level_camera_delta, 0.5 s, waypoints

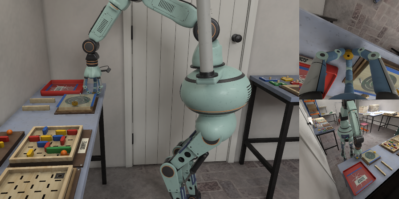R -293 437 1302, 0 100 1, 1 1 -100, 21, tips 0 -20 146, 15 8 146, -16 9 146. Base. Camera 457, 1 34 94, 100 -2 0

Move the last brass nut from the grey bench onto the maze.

R487443482500466500485t500507497i490495496m509494496 B500500500
